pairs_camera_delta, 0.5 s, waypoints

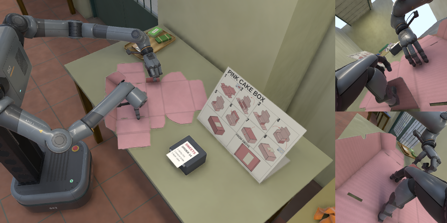R -146 -18 1427, 2 61 79, -5 -79 61, 96, tips 17 -11 122, 29 102 125, 6 103 123, -18 103 121. L -70 -167 1489, 19 86 47, -41 -37 84, 28, tips 17 -16 108, 27 -77 109, 6 -44 75, -13 -40 67. Base. Camera 1107, 0 -63 -77

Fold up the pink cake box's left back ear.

R: position x=-4 y=+18 z=+17 rotation rx=-2.1 ry=-1.5 rz=+0.1 grip=-2 thumb thumb_x=+1 thumb_y=+4 thumb_z=+1 index index_x=+0 index_y=+0 index_z=+1 middle middle_x=+0 middle_y=-1 middle_z=+2 ring ring_x=+0 ring_y=+0 ring_z=+0 | L: position x=+8 y=+55 z=+1 rotation rx=+6.2 ry=-2.7 rz=+2.4 grip=+1 thumb thumb_x=+0 thumb_y=+0 thumb_z=+1 index index_x=+0 index_y=+0 index_z=+0 middle middle_x=+0 middle_y=+0 middle_z=+0 ring ring_x=+0 ring_y=+0 ring_z=+0 | base forward=+0 left=+0 turn_left=+0.0
